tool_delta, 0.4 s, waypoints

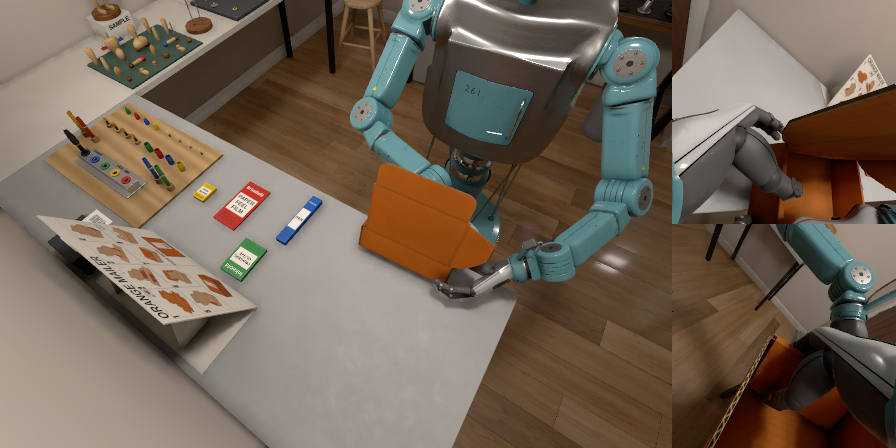R 277 831 460, -3 100 -9, 81 -3 -59, 37, tips 15 16 124, 21 66 126, 4 71 125. L 230 772 380, -78 20 59, 46 -45 76, 74, tips 5 -3 123, 21 -91 126, 4 -91 125. Base. Camera 853, -4 83 55, 100 5 0

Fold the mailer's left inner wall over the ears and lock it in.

R500504503500500500469t502534491i499477491m500485497 L501499499499499499501t509500501i500500500m500501499 B500500500
